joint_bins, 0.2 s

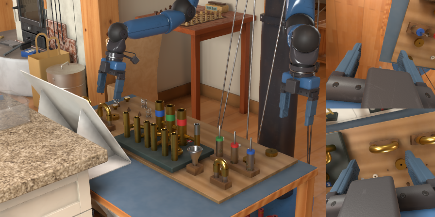R joints 1 17 73 1 -75 -2, 601 -224 149, 27 1 -96, 1 -100 -1, 94. L joints 38 20 85 3 -101 -37, 475 511 231, 9 0 -100, 0 -100 0, 74. Torso joints 799. Base. Camera 1668 1336 829, -60 -71 -37, -75 66 -3

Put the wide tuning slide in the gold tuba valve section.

131 130 120 129 135 124 255 107 128 121 128 142 148 201 128 128 128 128
